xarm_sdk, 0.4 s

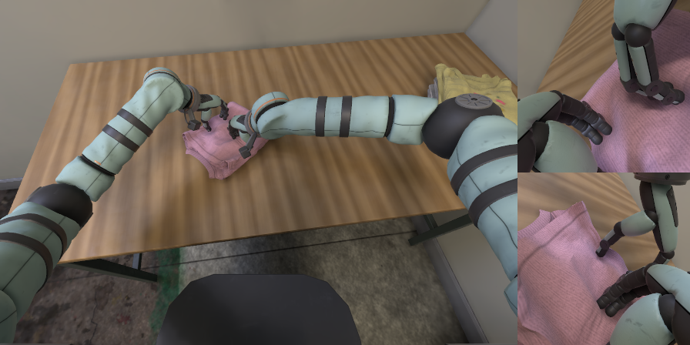R 526 48 21, 3 2 -100, 75 66 4, 43, tips 12 11 104, 17 67 105, 4 68 104. L 597 122 20, 2 -2 -100, -75 66 -3, 44, tips 12 -11 105, 18 -68 105, 4 -68 105. Base. Head 0 52. Camera 142 1 530, 49 0 -87, 0 -100 0
right.set_servo_cartesian([525.9, 47.6, 20.7, 177.9, 0.0, 131.0])
right.set_gripper_position(458)
right.move_thumb(12.5, 11.3, 104.0)
right.move_index(17.0, 66.7, 104.8)
right.move_middle(3.5, 67.9, 104.5)
left.set_servo_cartesian([596.8, 122.3, 19.7, -178.3, 0.1, -131.1])
left.set_gripper_position(467)
left.move_thumb(12.0, -10.9, 104.9)
left.move_index(18.1, -67.8, 105.2)
left.move_middle(3.5, -67.8, 105.1)
base.move(0.0, 0.0, 0.0)
head.move(0.0, 51.9)

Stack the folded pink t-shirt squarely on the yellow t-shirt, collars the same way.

right.set_servo_cartesian([539.1, 23.1, 20.0, 178.0, 0.0, 141.2])
right.set_gripper_position(472)
right.move_thumb(11.8, 10.7, 103.7)
right.move_index(17.4, 66.9, 105.2)
right.move_middle(3.5, 67.9, 105.4)
left.set_servo_cartesian([595.0, 108.9, 17.4, -177.8, -0.1, -121.2])
left.set_gripper_position(466)
left.move_thumb(15.0, -11.8, 103.9)
left.move_index(17.7, -68.2, 105.3)
left.move_middle(3.5, -68.2, 105.7)
base.move(-0.1, 0.1, 0.0)
head.move(-0.1, 51.9)
